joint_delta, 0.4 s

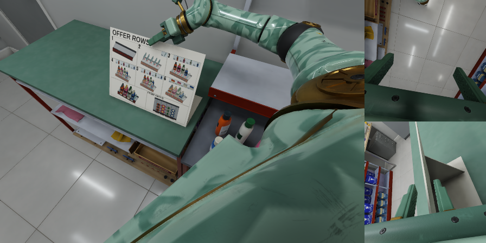R joints 58 62 -56 79 -80 50 -27, 604 -354 1109, 62 57 -53, 33 -81 -48, 32. L joints 168 67 -131 109 -113 142 -173, 325 379 1350, 1 1 -100, -43 90 0, 110. Torso joints 432. Base. Head -41 56. Camera 91 -46 1456, 42 -36 -83, -66 -75 0

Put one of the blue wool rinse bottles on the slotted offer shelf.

R436544558546562388524500 B500500500
